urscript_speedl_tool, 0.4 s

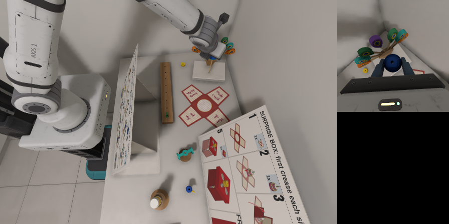R 160 494 511, 36 83 44, 77 0 -64, 46. Camera 636, -7 90 44, 100 7 0

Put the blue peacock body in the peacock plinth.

speedl(in_tool([-0.012, 0.000, 0.016, 0.00, 0.00, 0.00]), a=5)
rq_move(158)
